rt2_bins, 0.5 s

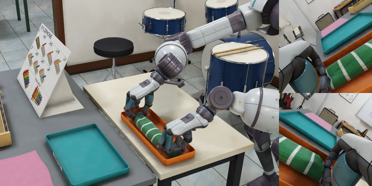R 948 30 15, 26 1 -97, 97 3 26, 0, tips 25 46 132, 28 66 135, 9 55 80. L 937 299 14, 26 1 -97, -97 -3 -26, 0, tips 24 -46 132, 28 -65 135, 9 -55 81. Base. Camera 1524 1233 815, -39 -80 -46, -90 44 2

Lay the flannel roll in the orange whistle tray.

0 130 128 134 128 128 128 227 128 114 133 126 143 133 128 128 133 130 128 134 128 128 128 229 127 142 132 126 112 132 127 129 135 128 128 128
